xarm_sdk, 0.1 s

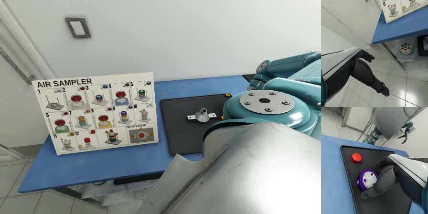R 44 -629 891, 0 0 -100, 15 99 0, 86, tips 15 -4 125, 21 97 126, 4 97 125. L 364 196 892, -6 0 -100, -100 0 6, 96, tips 15 12 123, 21 -106 124, 4 -106 125. Base. Head -53 46. Camera 118 -64 1361, 42 -55 -72, -80 -61 0
right.set_servo_cartesian([44.3, -628.6, 891.4, -179.8, 0.0, 171.1])
right.set_gripper_position(761)
right.move_thumb(15.2, -3.6, 124.6)
right.move_index(21.1, 97.5, 125.5)
right.move_middle(4.0, 97.2, 125.2)
left.set_servo_cartesian([364.3, 195.8, 892.2, 176.6, 0.1, -90.0])
left.set_gripper_position(850)
left.move_thumb(15.1, 12.0, 123.1)
left.move_index(21.2, -105.7, 124.2)
left.move_middle(4.1, -106.2, 125.3)
base.move(0.0, 0.0, 0.0)
head.move(-52.7, 45.9)

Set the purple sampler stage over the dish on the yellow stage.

right.set_servo_cartesian([44.2, -628.6, 881.0, -179.8, -0.1, 171.1])
right.set_gripper_position(760)
right.move_thumb(15.2, -3.5, 124.7)
right.move_index(21.0, 96.6, 125.3)
right.move_middle(4.1, 97.1, 125.0)
base.move(0.1, 0.1, 0.0)
